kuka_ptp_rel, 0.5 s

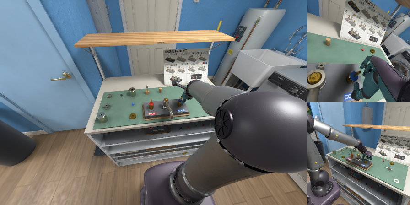R joints 28 2 11 116 -4 24 20, 488 -115 88, 8 13 -99, 86 -52 0, 30, tips 16 16 107, 16 78 108, 6 43 74, -10 40 66, -21 39 60. Torso joints 553. Base. Head -7 46. Camera 21 143 580, 69 -9 -72, -13 -99 0

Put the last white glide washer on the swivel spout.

PTP_REL {A1 9.86, A2 4.88, A3 -4.45, A4 -7.43, A5 14.09, A6 3.86, A7 -26.22}
GRIP(30.2)
